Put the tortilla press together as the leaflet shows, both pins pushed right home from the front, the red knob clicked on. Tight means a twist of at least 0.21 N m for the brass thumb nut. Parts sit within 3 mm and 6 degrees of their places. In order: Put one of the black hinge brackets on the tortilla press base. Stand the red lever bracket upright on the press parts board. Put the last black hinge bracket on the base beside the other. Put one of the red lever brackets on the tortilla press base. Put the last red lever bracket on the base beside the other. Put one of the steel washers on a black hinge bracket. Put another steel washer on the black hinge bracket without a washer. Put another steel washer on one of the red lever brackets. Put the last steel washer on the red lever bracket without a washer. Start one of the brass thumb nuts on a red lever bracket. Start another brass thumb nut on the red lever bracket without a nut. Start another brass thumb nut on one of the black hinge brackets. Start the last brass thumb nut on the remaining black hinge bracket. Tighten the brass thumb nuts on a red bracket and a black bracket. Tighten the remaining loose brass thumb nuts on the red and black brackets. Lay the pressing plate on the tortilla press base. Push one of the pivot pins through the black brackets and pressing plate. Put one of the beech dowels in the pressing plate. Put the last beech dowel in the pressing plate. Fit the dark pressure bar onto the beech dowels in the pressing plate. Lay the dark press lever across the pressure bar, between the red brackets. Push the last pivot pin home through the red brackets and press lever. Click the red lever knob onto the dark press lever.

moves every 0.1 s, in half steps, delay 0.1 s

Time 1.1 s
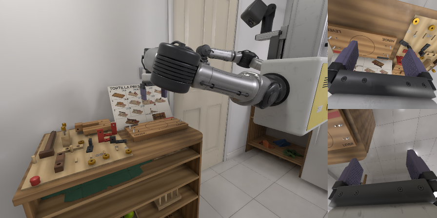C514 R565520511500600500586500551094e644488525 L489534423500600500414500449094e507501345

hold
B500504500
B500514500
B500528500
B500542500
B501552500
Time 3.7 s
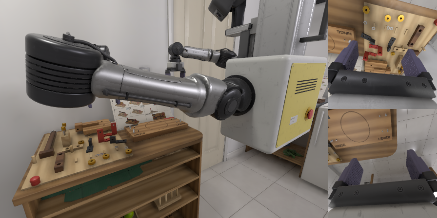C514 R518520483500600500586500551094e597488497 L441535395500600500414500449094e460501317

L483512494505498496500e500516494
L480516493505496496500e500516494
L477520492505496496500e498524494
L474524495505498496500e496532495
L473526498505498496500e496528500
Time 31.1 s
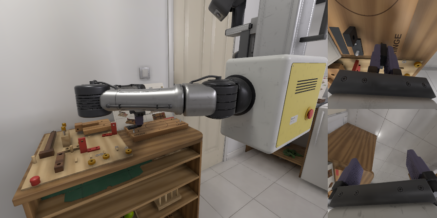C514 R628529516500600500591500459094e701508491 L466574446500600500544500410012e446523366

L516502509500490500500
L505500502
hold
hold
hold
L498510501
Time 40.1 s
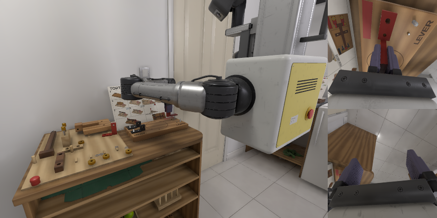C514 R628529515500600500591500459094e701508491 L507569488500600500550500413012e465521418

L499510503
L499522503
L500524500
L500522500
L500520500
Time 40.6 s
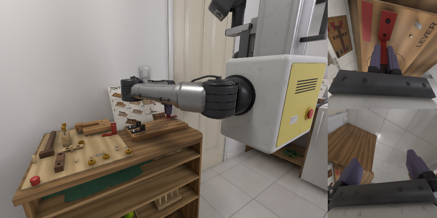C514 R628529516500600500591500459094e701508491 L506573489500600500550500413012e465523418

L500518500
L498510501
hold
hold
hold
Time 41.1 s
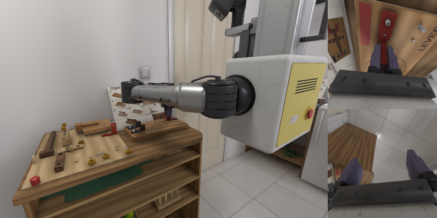C514 R628529516500600500591500459094e701508491 L506577489500600500550500413012e465525418

L500502500500498500510
L500502500500498500508
L500502500500500500500
hold
hold
hold
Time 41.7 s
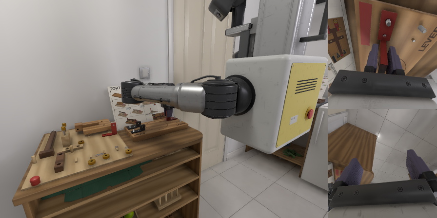C514 R628529516500600500591500459094e701508491 L506577488500600500550500414020e465525418

L500486500
L500462500
L498444501
L497438499
L486448492e494468491
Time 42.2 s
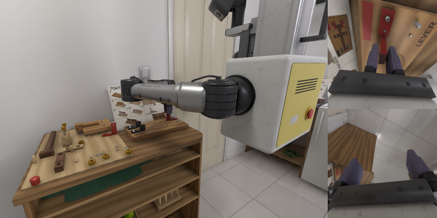C514 R628529516500600500591500459094e701508491 L506572489500600500550500414020e465522418

L468462485500502500500e485472478
L440478472500504500500
L413492459500506500500
L395502451500508500508
L390510449500508500500
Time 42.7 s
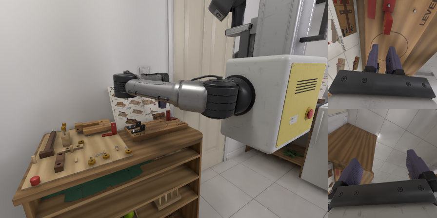C514 R628529516500600500591500459094e701509491 L497561484500600500549500413020e459517409

L390514449500510500500e464508424
L390516449500510500500e470506428
L388516450500510500500e475508430
L388518450498510501500e480510433
L389516447498510501500e484508438
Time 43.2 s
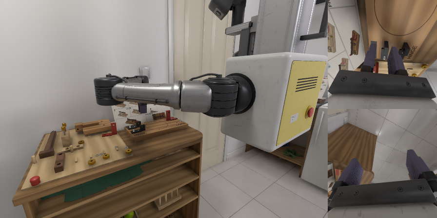C514 R628529516500600500591500458094e701508491 L464565468500600500540500408028e449520388

L390512449500510500500e487508445
L395512451500508500500e491506454
L403512456500506500500e494506462
L421508464e496504474
L447502476e498500484
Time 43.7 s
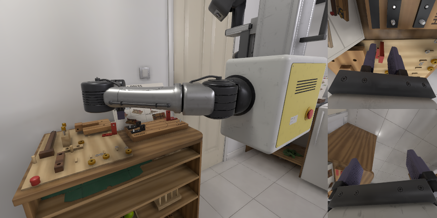C514 R628529516500600500591500459094e701509491 L435568454501600500532500405028e446522373

L469500486
hold
hold
hold
hold
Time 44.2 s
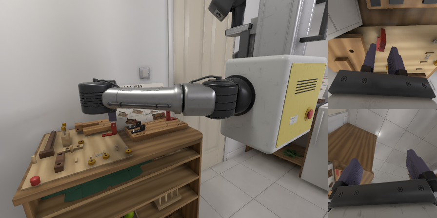C514 R628529516500600500591500459094e701509491 L427569451501600500532500405028e446522371

L500524500
L500546500
L500554500
L500548500
L500538500
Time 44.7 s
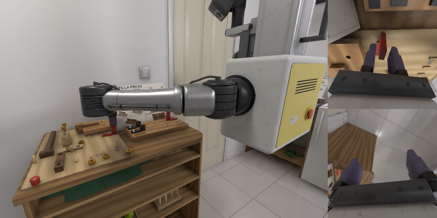C514 R628529516500600500591500459094e701509491 L427577451500600500532500405028e446525371

L500528500
L500516500
hold
hold
L500500500501500502472
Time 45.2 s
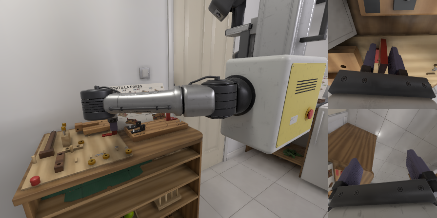C514 R628529516500600500591500459094e701509491 L427583451500600500532500405028e446528372

hold
hold
hold
hold
hold
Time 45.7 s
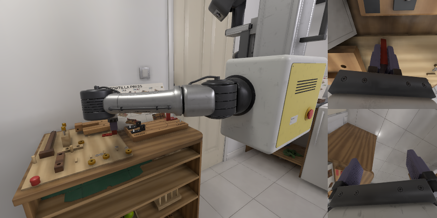C514 R628529516500600500591500459094e701509491 L427583451500600500532500405012e446528372

hold
hold
L503476497
L508454493500504500500
L526442490500520500500e496472480
L549444487499540498500
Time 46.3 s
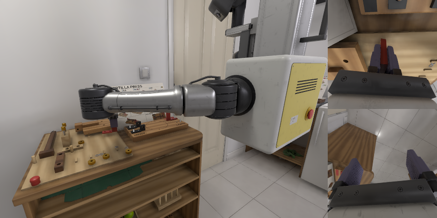C514 R628529516500600500591500459094e701509491 L429577450500600500529500404012e446526370

L577448493499566498500
L595458501500586500500
L597468507500594500500
L594476510500596500500e502486516
L589482514500598500500
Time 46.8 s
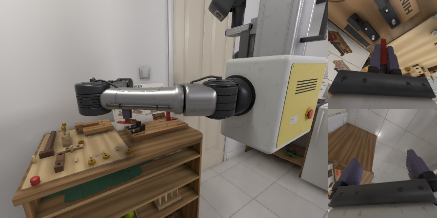C514 R628529516500600500591500459094e701509491 L451566449500600500460500408012e446522367

L586486518498598501500
L585492518497596499500
L583494521499596498500
L584496523500598500500e508496546
Re500498500 L583498525500596500500e512492553
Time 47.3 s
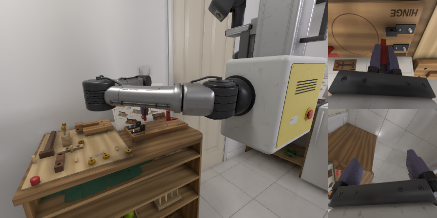C514 R628529516500600500591500459094e701509492 L474563455500600500403500477012e447520376

L585500529499594498500e514496557
L585504531499596498500e519500564
L590506538502596499500
L592514543500592500500
L590518548500580500500
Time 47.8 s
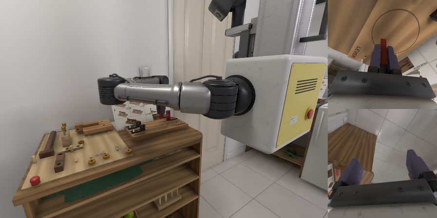C514 R627529515500600500591500459094e701508491 L498565464500600500421500562012e451520394

L580522550502562499500
L559520541502534499500
L534514527
L514506514
hold
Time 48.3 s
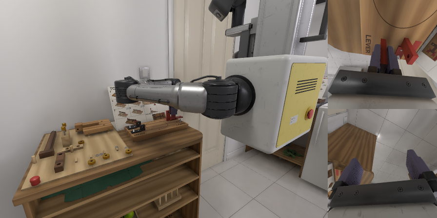C514 R628529516500600500591500459094e701508491 L514569474500600500450500587012e460523412

L500498500
hold
L500500500
L500510500
L498520501e500504500
L498524501
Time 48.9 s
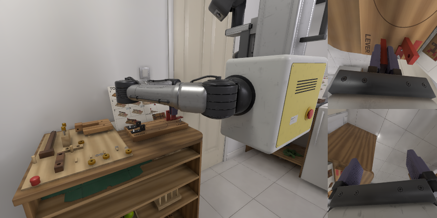C514 R628529516500600500591500459094e701508491 L514570474500600500450500586012e461524412

L500520500
L500520500
L500518500
L500512500
hold
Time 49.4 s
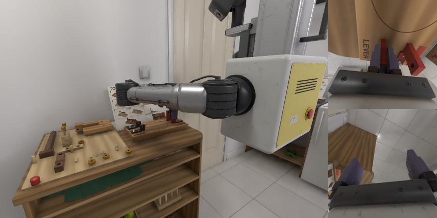C514 R628529516500600500591500459094e701508491 L514576474500600500450500586012e461526412

hold
L500502500500500500510
L500502500500500500508
hold
hold
L500486500
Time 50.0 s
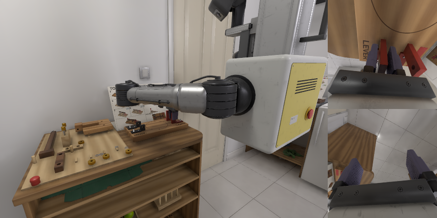C514 R628529516500600500591500459094e701508491 L514577474500600500450500586020e461527412

L500462500
L498446501
L497442499
L490448491500502500500
L477466479498506501500
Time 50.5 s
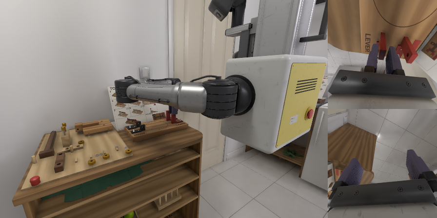C514 R628529516500600500591500459094e701508491 L514569475500600500450500586020e460522412

L457486461498516501500
L433502440499532498500e459500424
L418516427499546498508e452506401
L412522423500556500500e455512391
Re500500500 L411526421500564500500e464514387
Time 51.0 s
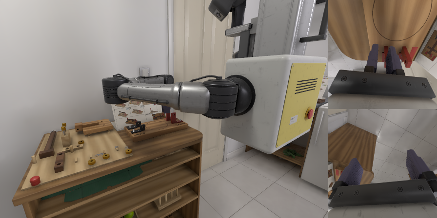C514 R628529516500600500591500459094e701509491 L503563464501600500466500594020e452520396

L414528422500568500500
L414530422500572500500
L412526423501574502500
L412528423499572503500
L412528423498570501500
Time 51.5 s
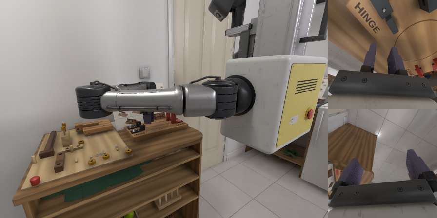C514 R628529515500600500591500459094e701509491 L476571440500600500534500594028e446524364

L411526421500566500500
L409524422500562500500
L415520426500552500500
L424514433500538500500
L440508446500524500500
